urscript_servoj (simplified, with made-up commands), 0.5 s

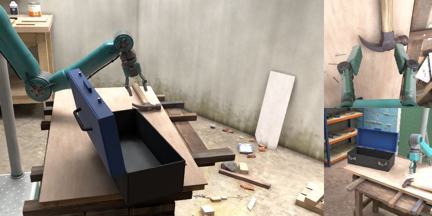R joints 13 24 103 11 -112 81, 910 -96 119, 28 12 -95, 96 1 28, 56. Camera 677 -1425 627, 23 89 -40, 97 -23 5
servoj([0.2255, 0.4177, 1.8016, 0.2001, -1.9623, 1.4150])
rq_move(106)

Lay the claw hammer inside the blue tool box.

servoj([0.1861, 0.5115, 1.6518, 0.2377, -1.9543, 1.4553])
